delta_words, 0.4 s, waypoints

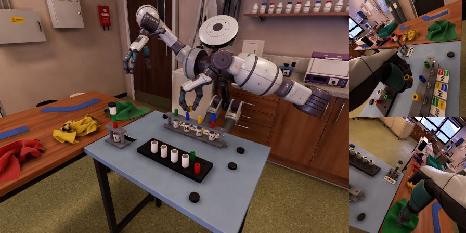R -188 223 1037, 0 100 0, -59 0 -81, 119, tips 21 -14 152, 30 130 154, 6 130 155. L 79 357 820, 0 100 2, 99 0 17, 9, tips 22 -42 153, 33 -73 154, 9 -70 154. Camera 1374, 0 45 90, 100 -1 0

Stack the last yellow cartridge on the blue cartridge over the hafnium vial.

R right 0 tipaway 0 L left 6 up 5 away 37 tipaway 1 close 9t500488497i499507498m499505498
